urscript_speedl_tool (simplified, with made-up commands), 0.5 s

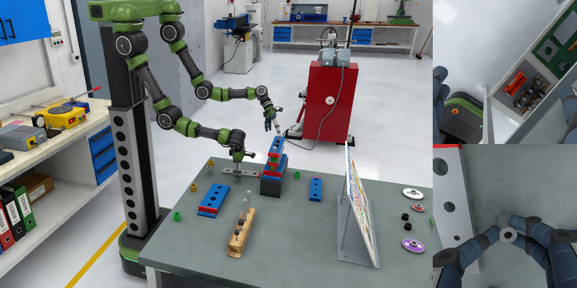R 100 857 1439, 1 100 0, -20 0 -98, 8, tips 0 -12 144, 12 13 146, -12 12 146. L 327 780 1787, 21 97 -10, 30 -17 -94, 126, tips 0 75 145, 12 -74 147, -12 -74 147. Base. Camera 1760, -1 43 90, 100 1 0

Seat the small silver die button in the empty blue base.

right: speedl(in_tool([-0.041, 0.076, -0.085, -0.03, 0.05, 0.15]), a=5)
right: rq_move(255)
right: set_thumb([0.000, 0.004, -0.002])
right: set_index([0.000, -0.002, -0.002])
right: set_middle([0.000, -0.005, -0.003])
left: speedl(in_tool([0.000, 0.000, 0.000, 0.00, 0.00, 0.00]), a=5)
left: rq_move(0)
left: set_thumb([0.000, 0.000, 0.000])
left: set_index([0.000, 0.000, 0.000])
left: set_middle([0.000, 0.000, 0.000])
set_base([0.000, 0.000, 0.000])
